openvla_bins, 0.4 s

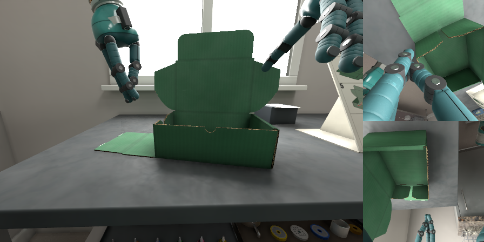R 163 -79 232, -39 85 36, -21 29 -93, 126, tips 0 -102 126, 12 102 128, -12 102 129. L -94 -73 306, 30 93 21, 62 -36 70, 0, tips 0 -23 141, 12 -22 158, -12 -21 156. Base. Camera 153, 0 -97 -23

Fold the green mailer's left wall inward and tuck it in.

128 128 128 128 128 128 255 128 128 128 128 128 128 128 128 128 79 137 147 147 213 167 0 128 128 129 128 128 128 128 128 129 128 128 128
